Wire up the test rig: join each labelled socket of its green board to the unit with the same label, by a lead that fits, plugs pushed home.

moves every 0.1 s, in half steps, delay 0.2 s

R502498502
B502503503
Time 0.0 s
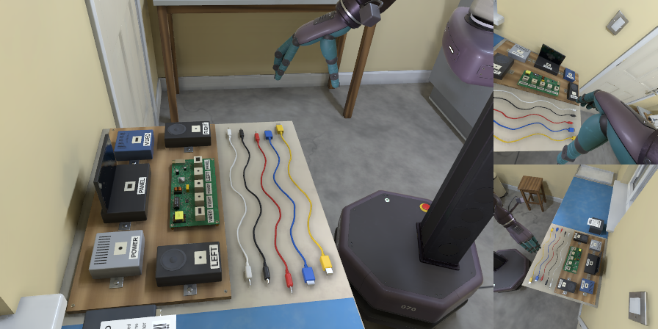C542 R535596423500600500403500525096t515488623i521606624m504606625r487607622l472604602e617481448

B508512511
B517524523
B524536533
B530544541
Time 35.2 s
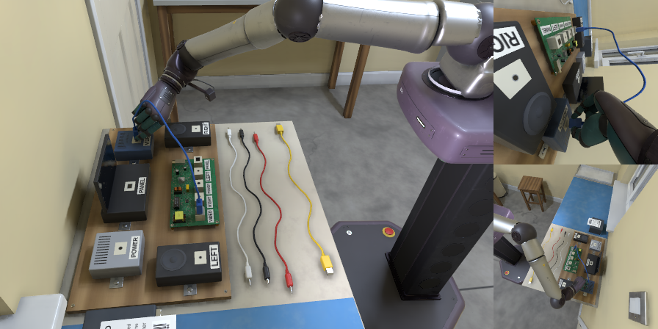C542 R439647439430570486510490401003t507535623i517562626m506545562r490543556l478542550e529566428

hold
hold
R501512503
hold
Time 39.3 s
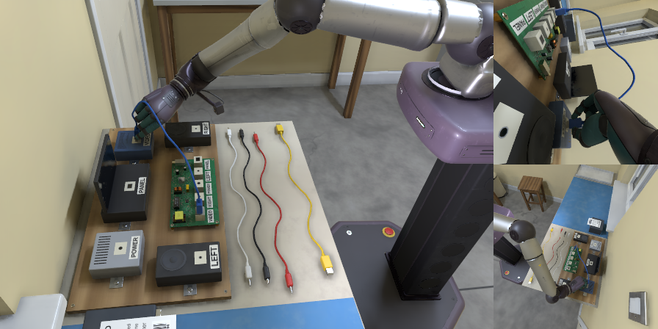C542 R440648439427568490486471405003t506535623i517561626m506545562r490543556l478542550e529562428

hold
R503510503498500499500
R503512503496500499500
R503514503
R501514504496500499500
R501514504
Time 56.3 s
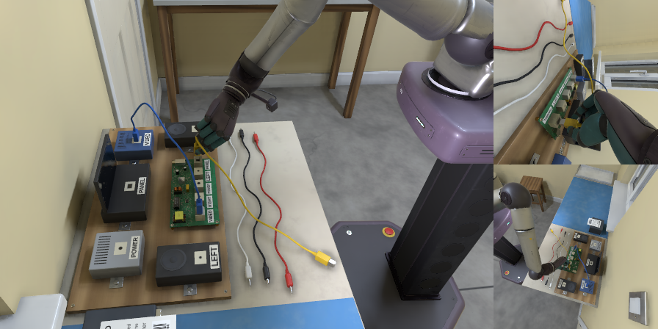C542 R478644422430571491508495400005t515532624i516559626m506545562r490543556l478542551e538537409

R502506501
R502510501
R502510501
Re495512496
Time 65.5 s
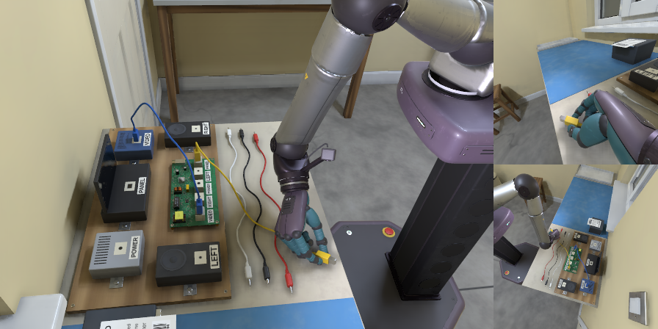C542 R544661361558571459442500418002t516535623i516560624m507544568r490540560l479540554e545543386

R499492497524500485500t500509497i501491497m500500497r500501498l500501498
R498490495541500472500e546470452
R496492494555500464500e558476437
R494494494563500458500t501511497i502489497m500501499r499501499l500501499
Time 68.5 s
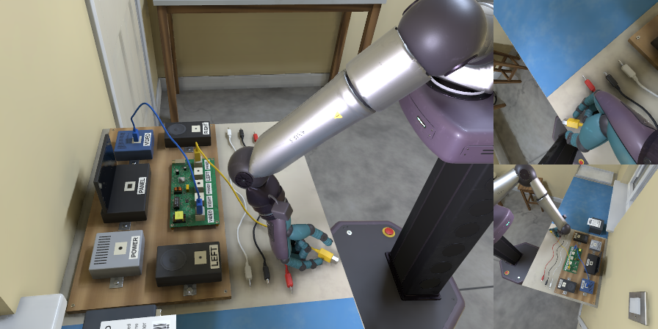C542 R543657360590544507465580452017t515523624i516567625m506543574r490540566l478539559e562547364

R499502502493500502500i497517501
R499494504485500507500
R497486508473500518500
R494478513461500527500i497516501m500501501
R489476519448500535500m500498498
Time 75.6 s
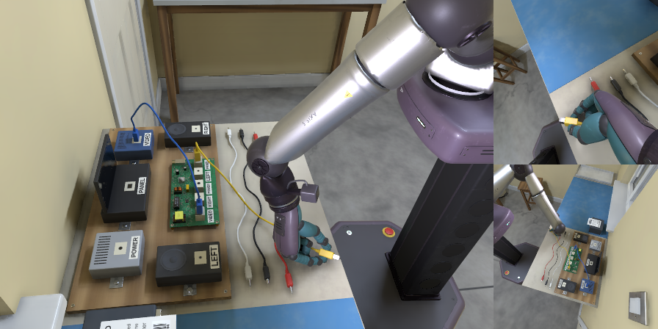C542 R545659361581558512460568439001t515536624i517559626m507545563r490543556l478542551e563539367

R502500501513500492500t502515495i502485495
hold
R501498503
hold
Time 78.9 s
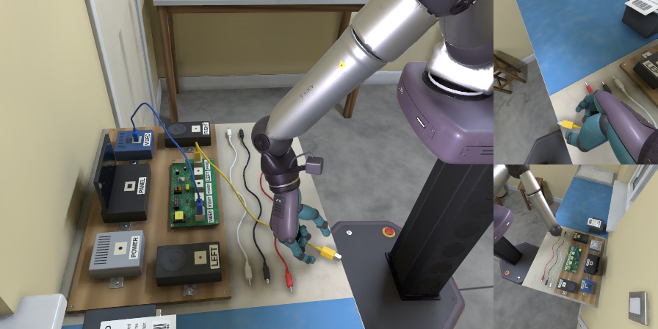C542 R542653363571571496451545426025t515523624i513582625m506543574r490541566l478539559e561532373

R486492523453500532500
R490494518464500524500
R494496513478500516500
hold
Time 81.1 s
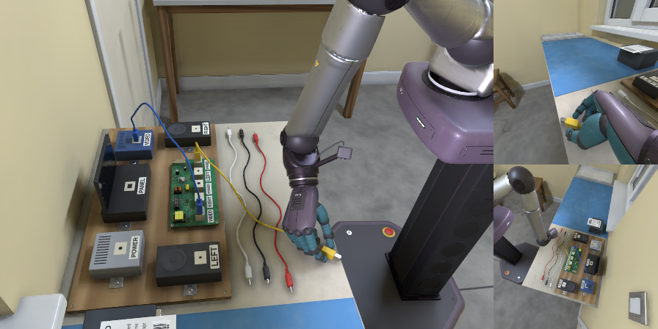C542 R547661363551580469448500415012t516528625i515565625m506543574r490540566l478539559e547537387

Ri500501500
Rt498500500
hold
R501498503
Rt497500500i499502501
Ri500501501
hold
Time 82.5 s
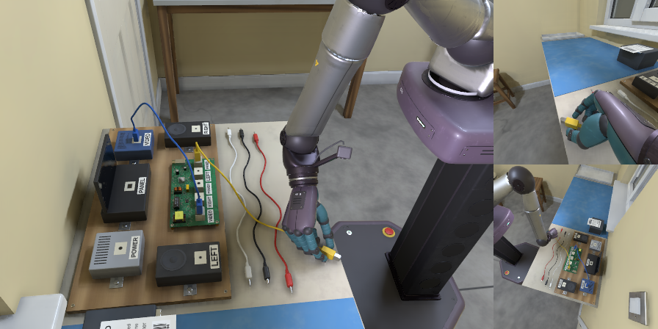C542 R547660363551580469448500415011t515528625i516564625m506543574r490540566l478539559e547537387

Rt499505500i500495500
Rt499506498i500495498
Rt501519494i503483494m500500498r500500497l501500499
Rt502528488i505473488m501500497l501500497
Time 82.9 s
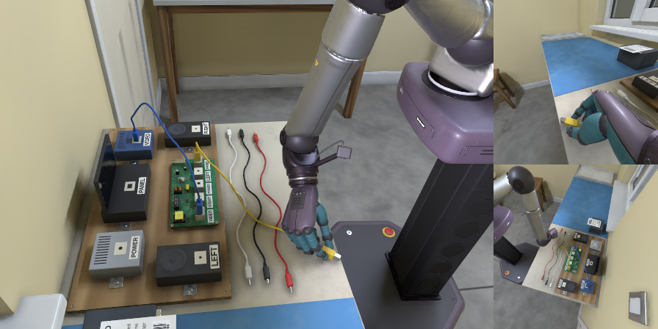C542 R547660363551580469448500415003t516533625i516559626m506543574r490540566l478539559e547537387

Rt502524491i504477491r500500497
Rt501516495i502485495m500500497r500500497
Rm500500497r500500497l501500498
Rt501517495i503483494m500500497r500500497l501501498
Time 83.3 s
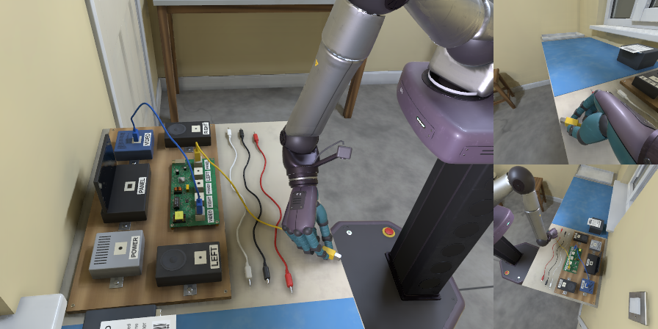C542 R547660363551580469448500415000t516535625i516558626m507543571r490540564l479539557e547537387

Rt501515495i502484494m500500497r500500497l500500498
Rm500500497l500500498
Rt501516495m500500497r500501497l500500498
R500498500506500496500m500500497l500501498
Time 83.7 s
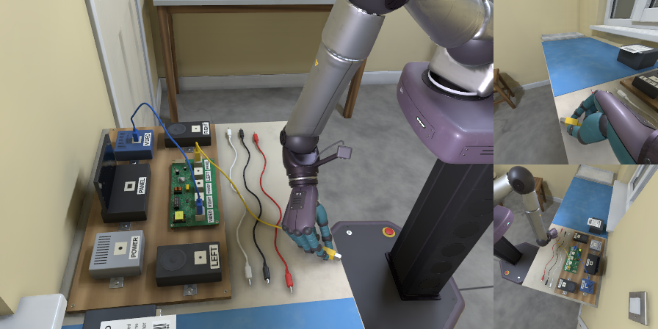C542 R547660363551580469448500415001t516535625i517559626m506544567r490540560l479540554e547537387

R498494499516500491500
R497492497532500481500m500501498r499501498l500501499
R496490494548500470500
R496492492560500462500
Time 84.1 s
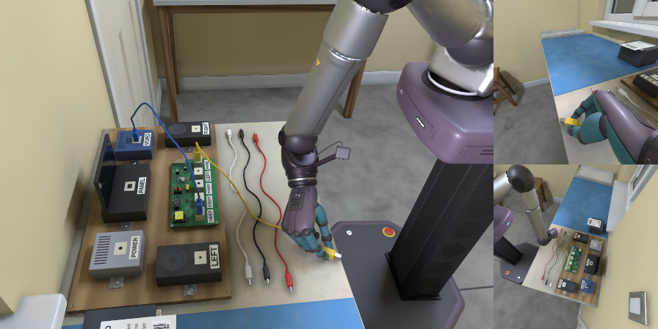C542 R547660363554580473448506415001t515535625i517558626m506544564r490541557l479541552e548536386

R494494492567500460500t501519493i502481493r500502499l500501499
R494498492569500458500t502522492i503479491
R494500492571500459500t502524491i503476490
R496500494566500462500t503526489i503473488
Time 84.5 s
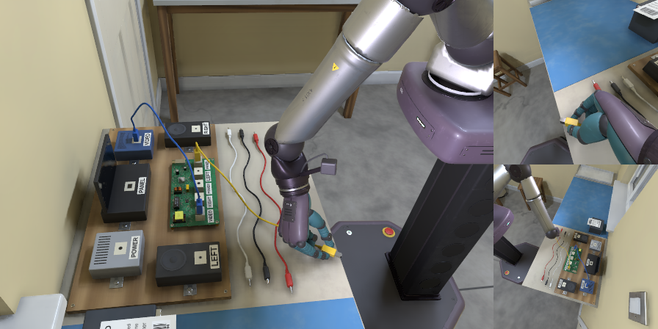C542 R547659363570571498454544423001t515535625i516558626m506545563r490542556l478542551e557533377

R497500497555500468500t504524490i497477489
R498500499539500480500t505515495i498484494m500501499
R500500500521500488500i502485494
hold
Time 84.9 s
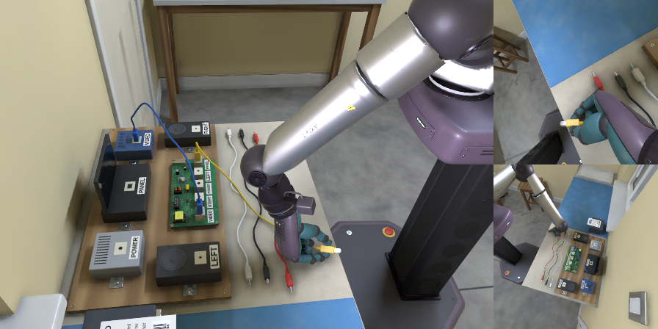C542 R546658363583551521467577445000t511536624i517558626m506545563r490543556l478542551e564541365

hold
hold
hold
Rt504512496i500487495m500499502r500500501l500499501
Rt503502498i499498498m500499505r500498504
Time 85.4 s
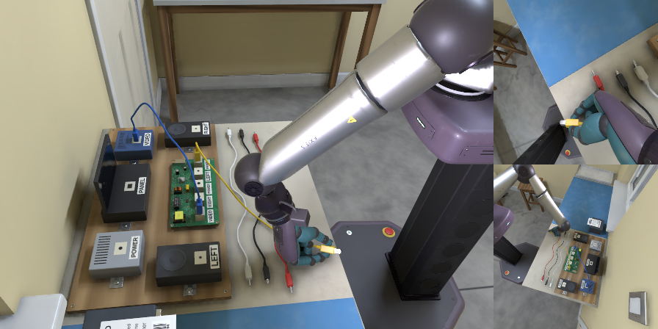C542 R546658363585547524470581450002t512535625i518558626m506546562r490543556l478542551e565545363

Rt503491499i498509499m500499509r500497508l501497505
Rt502489500i499512500m500499509r500498505l501498508
Rt502488501i499512500r500499503
Rt500493501m500499504r500500502
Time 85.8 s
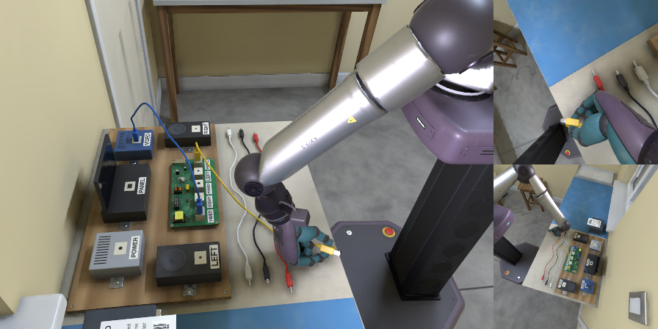C542 R546658363585547524470581450004t514533624i516560625m507544567r490541560l478540552e565545363

Rt500498500i499510500m499500503
Ri499511501m499501503r500500502
Ri499512502r500500502
R502502501i498513502r500500502
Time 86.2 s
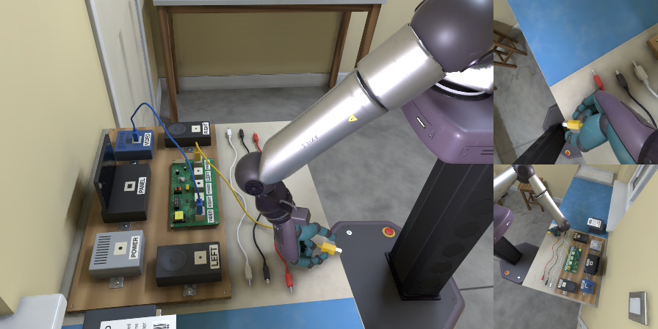C542 R546658363585547524470581450016t515523624i516564624m506542574r490540564l479539559e565545363

Ri498513501
Ri498513501m500501501
Ri498514501
Ri498515501m500501501
hold
Ri497516501
R500502500498500499500i497517501
R502498501494500504500m501501500
R501490503487502508500i497518501
R497482508473502516500m500500499
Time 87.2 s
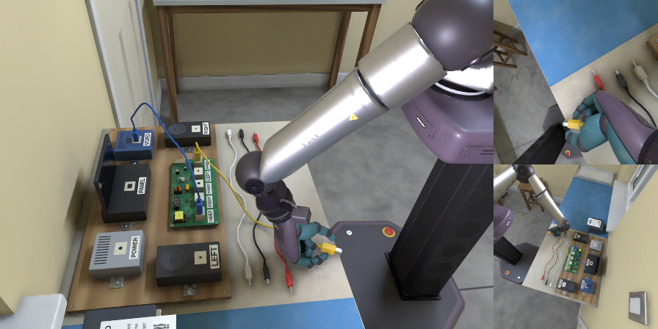C542 R546658363585547524470581449017t515523624i515567625m506544575r490540566l479539559e565544363

R494476513460500524500i498516501
R487474519446500534500
R485476524438500540500i499506500
R482478528432500542500i501495500e449448592
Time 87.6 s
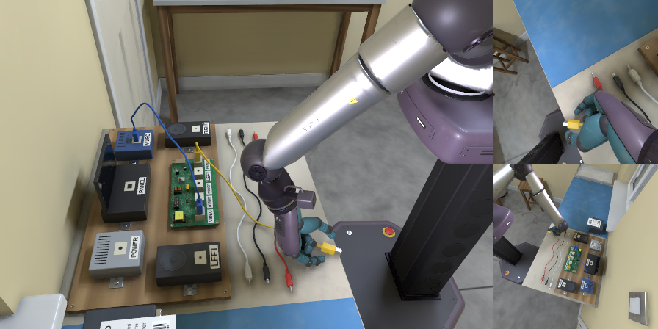C542 R546656363581556517464571440023t515523624i514578626m506544575r490540566l479539559e564538366

R479482531432500542500i502488499
R479486529438500540500i502487499
R481490525445502536500
R487494519459502528500
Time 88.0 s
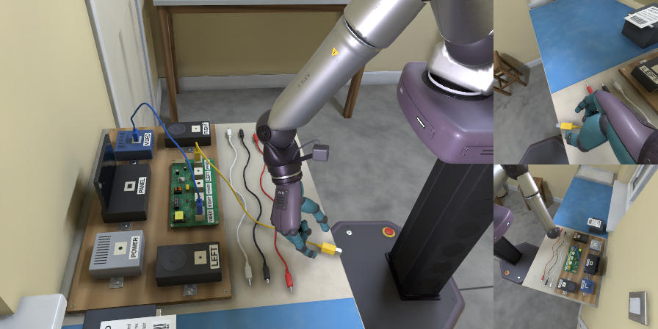C542 R542653366566575492452535420024t515523624i514579626m506544574r490540566l479539559e557528381

R492496512470500519500
R497498508
R499498504492500504500
hold
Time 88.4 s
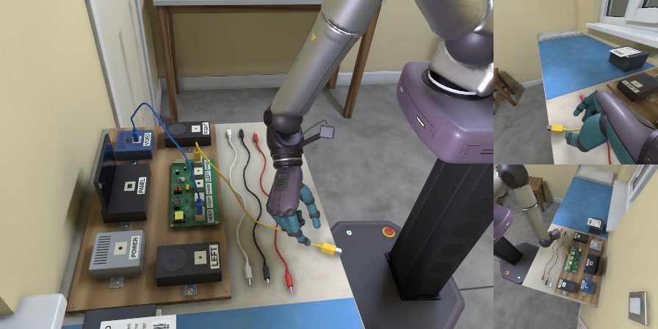C542 R538652368552580471448503415020t515523624i515571625m506544574r490540566l479539559e549529392

hold
R503500503
R508504501499496497500t500504500i500496500
R516508497498490495500
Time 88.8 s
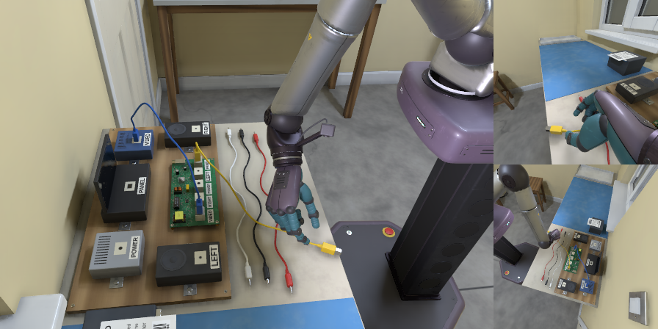C542 R538652369551580468448500415020t515523624i515571625m506544574r490540566l479539559e548530394

R528516493494482487500i500496500
R536524487493476485500t500503499i500497499
R541530487491476482500t501512497i501488497m500500498r500500498l500500498
R534532486493478485500t500505499i500495499m500500499r500500499l501500500
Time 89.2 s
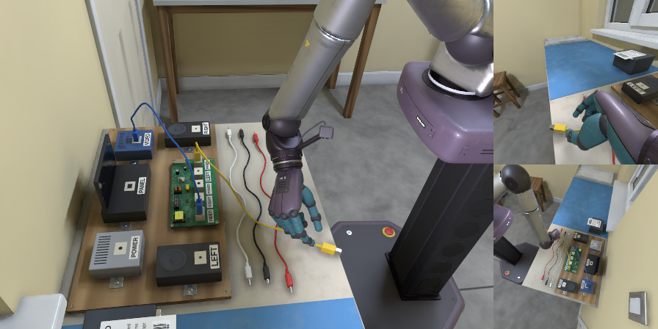C542 R541653368556577470453500412014t515527624i515567625m506544574r490540566l479539559e547532393

R523530493495484490500t501512497i502488497m500500497r500500498l500500498
R514526496t499495502i499505502m500500501r500500501l500500501
R508520501t499493502i499507502
R506518502t498490503i498509503r500500502
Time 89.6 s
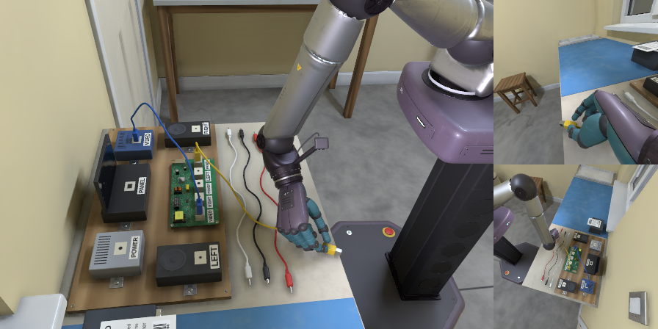C542 R546658366566571475464500407000t516536622i517558623m506544572r490540564l479539558e543540392

Rt499495501i499504501
Rt500499500i500501500
Rt499499500
hold
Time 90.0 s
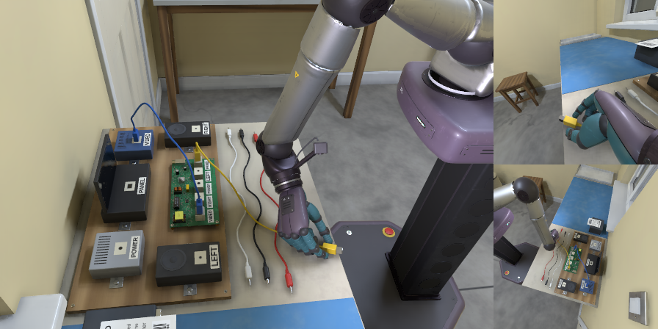C542 R547661366566571475465500406012t516528625i515565626m506544574r490540566l478539559e542543391

Rt498499500
Ri499500500
R502500501
R504498499
R505496498
Rt497499500i499501500
hold
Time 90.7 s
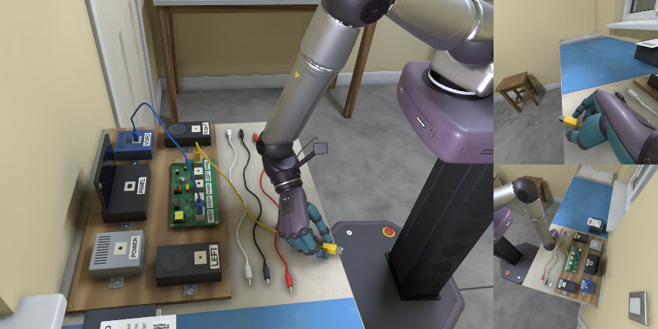C542 R547661366566571475465500406012t516528624i515565625m506544574r490540566l478539559e542543391

hold
Rt499500500i500499500
hold
Rt500505500i500495500
Rt501505500i501495500
Rt501506500i501494500
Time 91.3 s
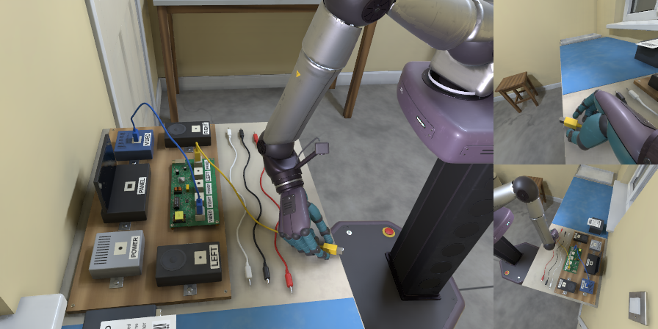C542 R547660365566571475465500406013t514527624i515565625m506544574r490540566l478539559e543543391

Rt501505500i501494500
Rt500505500i500495500
Rt500505499i500495499
Rt502517495i503483494m500500498r500500498l500500498
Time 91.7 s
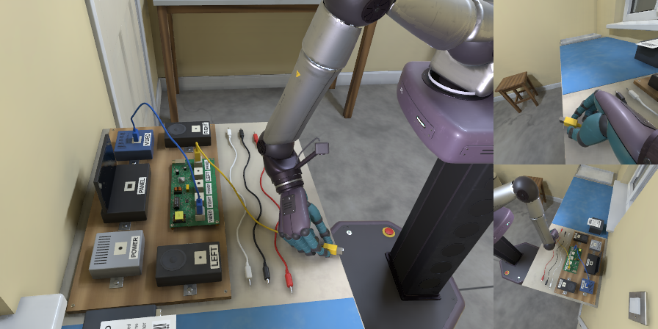C542 R547660365566571475465500406004t515533625i516560626m506544574r490540566l478539559e543543391

Rt503527489i505473488m500500497r500500497l501500497
Rt504530487i506470486m500500497
Rm500500497r500500497l501501497
Rm500500497r500500497
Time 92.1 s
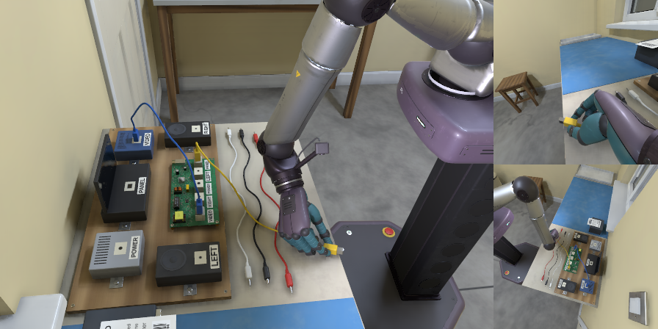C542 R547660365566571475465500406001t515534625i516558626m506544572r490540565l479539558e543543391

Rm500500497l500500498
Rm500500497r500500497l500500498
hold
Rt504530487m500500497r500501497l500501498
Rt503528488i505472486m500500497l500501498e496498511
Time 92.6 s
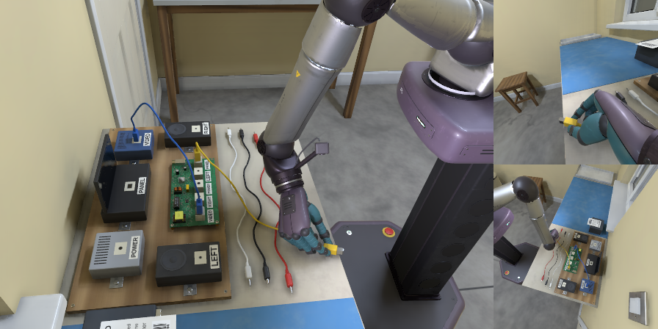C542 R547660365566571475465500406001t515535624i516557626m506544567r490540560l479540554e543543391

Rt503527489i505473487r500501498e486496533
Ri505473488m500501497e478492556
Rt503526490i504474488r499501499l500501499e476490570
Re476490576
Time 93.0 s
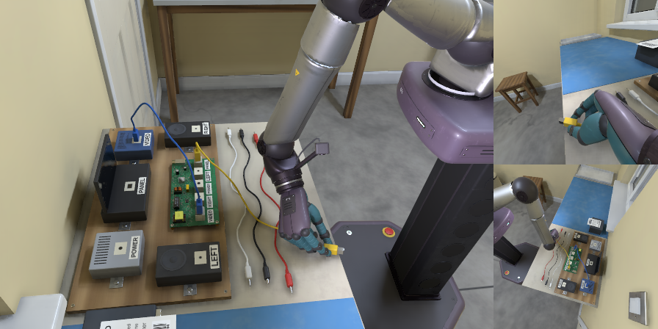C542 R547660365566571475465500406001t515535625i517557626m506544564r490541557l478541552e542542393

R499490502t503525490r499501499
R497478501
R494454500501502504500
R487432500503506510500
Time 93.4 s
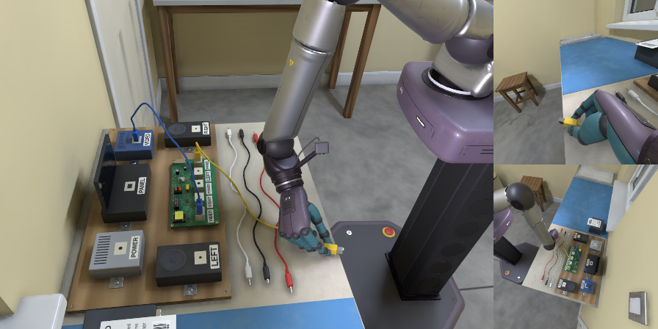C542 R547660365566571475465500406002t514535625i516558626m506545563r490542556l478542551e538540403

R474408502507512522500
R462392506512518532500
R444384510518524546500i504475489r500501499
R427384515521530554500
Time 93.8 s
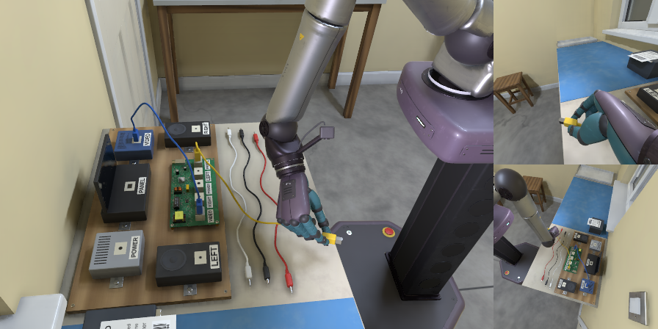C542 R544649365559576474461500408002t514535625i516558626m506545563r490542556l478542551e543530405

R413388519524532559500
R404392522526534560500
R399398524527534558500
R396402525528534554500
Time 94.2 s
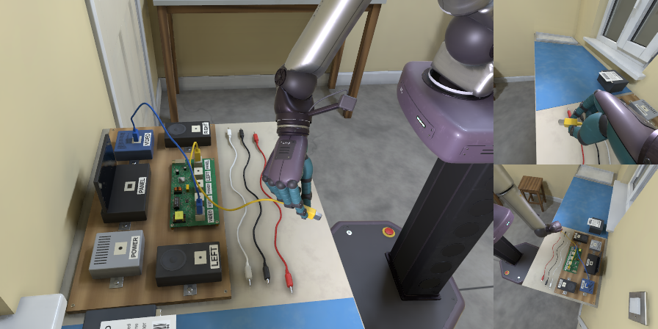C542 R530631367529593478446496416001t513535624i518558626m506545563r490543556l478542551e562507407

R391414528530534548500
R386428530531534545500
R378448534535536540500
R372466540539538535500
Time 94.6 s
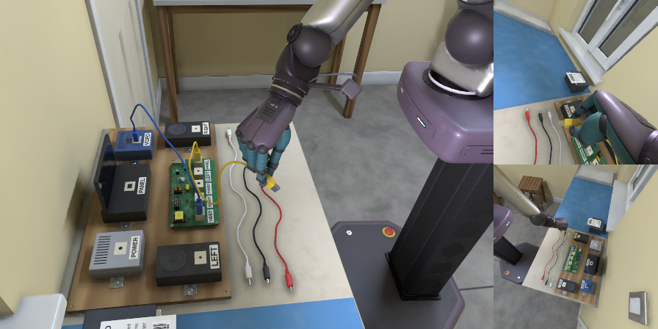C542 R511615372496600491433491427001t512536624i518557626m506545562r490543556l478542551e578496409

R366482545543538528500
R363494548545540524500
R360498549545542524500
R358502548545542522500
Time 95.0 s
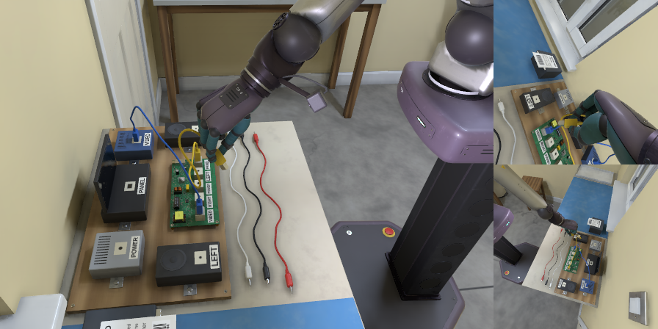C542 R489610379478596516420492440001t512536624i518557626m506545562r490543556l478542551e580496405

R362512545543542521500t507524491
R364528544545542518500
R374554539543542515500
R387578533545540511500t505524491
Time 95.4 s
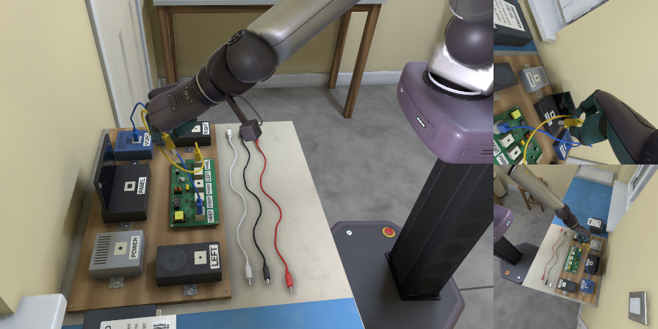C542 R465611389476586545408495460001t512536624i518557626m506545562r490543556l478542551e571507391

R409600525539536509500
R428612519534530505500
R451610513524520504500
R469600510516514503500
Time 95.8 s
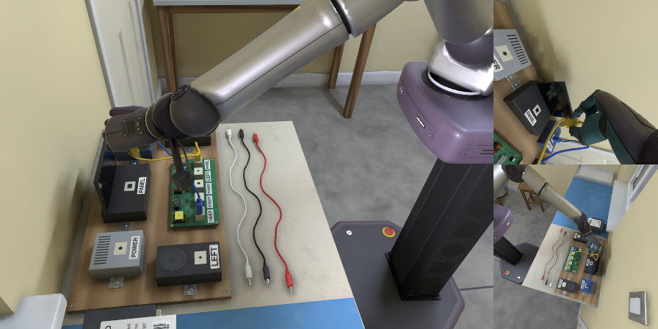C542 R447622395484571568402496481001t511536624i518557626m506545562r490543556l478542551e556530381

R485578507
R494556504
R499534502
R501520503
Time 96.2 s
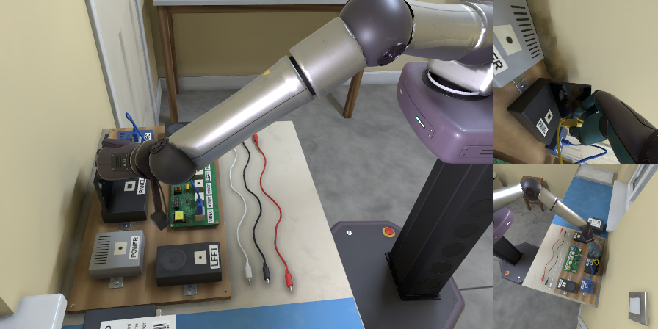C542 R442638396489565576401497489001t511536624i518557626m506545562r490543556l478542551e547551379

hold
R501504503
hold
hold
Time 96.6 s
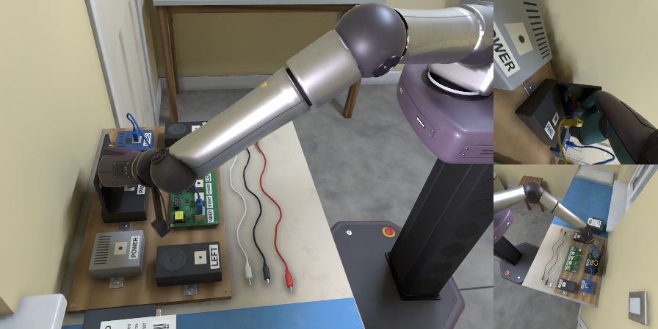C542 R442641396489564576401496489001t511536624i518557626m506545562r490543556l478542551e546556378

hold
R502500501502502507500
R504502501503506516500
R503506499503512528500
R503506499504516537500
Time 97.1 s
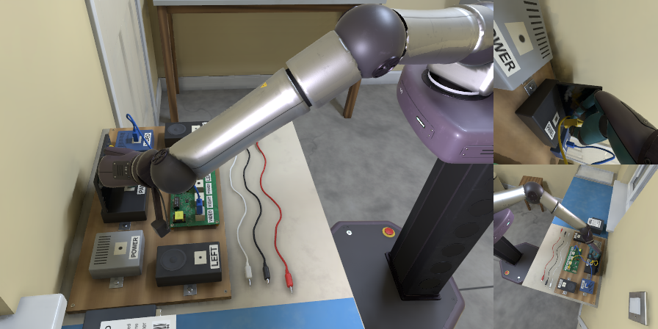C542 R442642396489564576401496489001t511536624i518557626m506545562r490543556l478542551e546556378

R502506501504516537500
R502504501504514531500
hold
R501500503501504511500
